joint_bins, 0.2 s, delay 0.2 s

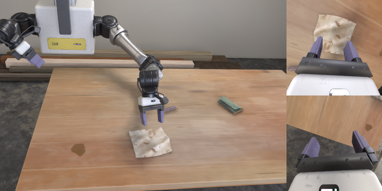R joints 77 36 -51 111 106 -89 132, 459 -83 1008, -7 60 -80, 84 47 27, 94. L joints 65 38 -39 71 -135 89 26, 706 405 869, 45 10 -89, 21 -98 0, 62. Torso joints 159. Camera 1562 211 1584, -82 14 -56, 12 99 8

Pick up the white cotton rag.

128 128 128 128 128 128 128 255 128 128 128 128 128 128 128 168 128
